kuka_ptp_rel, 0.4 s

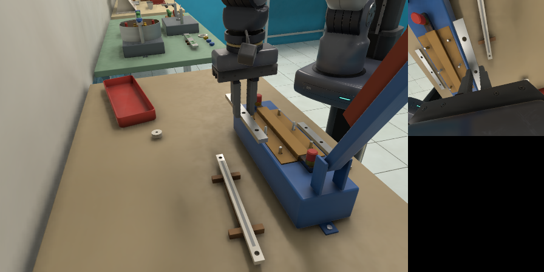R joints -6 46 65 0 70 -55, 599 60 136, -1 0 -100, 87 -48 -1, 18. Torso joints 496. Base. Camera 983 391 399, -54 -65 -54, -74 67 -5

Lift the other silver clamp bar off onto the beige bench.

PTP_REL {A1 5.81, A2 11.34, A3 -19.01, A4 -0.03, A5 7.69, A6 -5.78}
GRIP(0.3)
